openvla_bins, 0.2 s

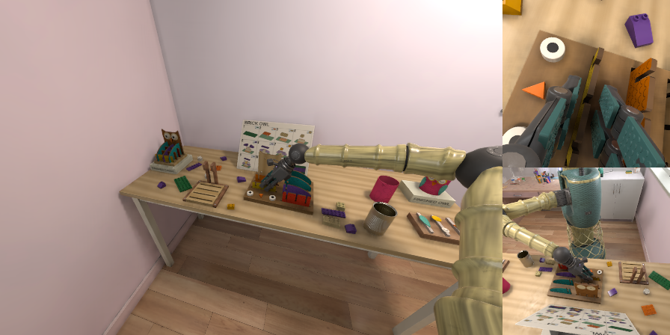R 73 84 827, -54 61 58, 29 -51 81, 24. Base. Head -8 33. Camera 571, 0 -84 -54

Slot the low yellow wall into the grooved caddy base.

128 128 128 128 128 128 0 128 128 128 128 128
